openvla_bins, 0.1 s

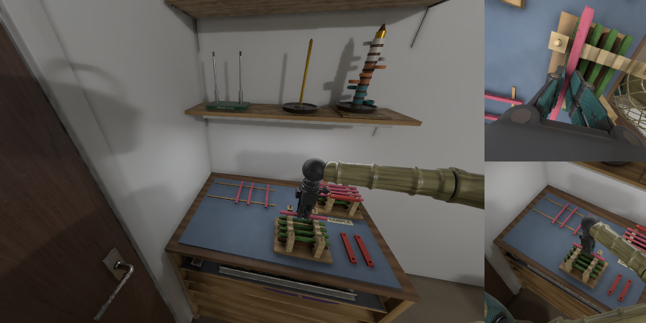R 270 230 717, 1 86 50, -20 50 -85, 13. Base. Camera 693, 0 -86 -51

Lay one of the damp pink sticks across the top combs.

128 129 129 128 128 128 27 128 128 128
